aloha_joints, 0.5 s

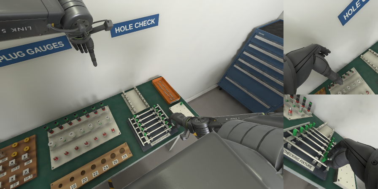R joints -47 73 -12 123 -23 -30 96, 303 -326 911, 11 11 -99, 99 1 11, 15, tips 12 24 105, 16 52 106, 3 51 105, -8 34 55, -18 33 50. L joints 120 6 -110 84 -95 69 -99, 562 -65 1278, 0 0 -100, -100 0 0, 81, tips 13 10 103, 18 -89 104, 3 -90 105, -11 -90 102, -24 -88 86. Torso joints 893. Base. Head -29 52. Camera 120 -39 1556, 54 -30 -79, -48 -88 0
[2.097, 0.096, -1.922, 1.474, -1.660, 1.201, -1.727, 1.00, 0.013, 0.010, 0.103, 0.018, -0.089, 0.104, 0.003, -0.090, 0.105, -0.011, -0.090, 0.102, -0.024, -0.088, 0.086, -0.817, 1.281, -0.214, 2.151, -0.404, -0.523, 1.674, 0.18, 0.012, 0.024, 0.105, 0.016, 0.052, 0.106, 0.003, 0.051, 0.105, -0.008, 0.034, 0.055, -0.018, 0.033, 0.050, 0.893, 0.000, 0.000, 0.000, -0.499, 0.901]

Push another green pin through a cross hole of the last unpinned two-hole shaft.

[2.096, 0.095, -1.922, 1.470, -1.660, 1.201, -1.729, 1.00, 0.013, 0.010, 0.103, 0.018, -0.089, 0.104, 0.003, -0.090, 0.105, -0.011, -0.090, 0.102, -0.024, -0.088, 0.086, -0.799, 1.188, -0.264, 2.135, -0.500, -0.604, 1.599, 0.19, 0.013, 0.025, 0.105, 0.019, 0.053, 0.105, 0.005, 0.053, 0.105, -0.008, 0.034, 0.055, -0.018, 0.033, 0.049, 0.893, 0.000, 0.000, 0.000, -0.498, 0.900]
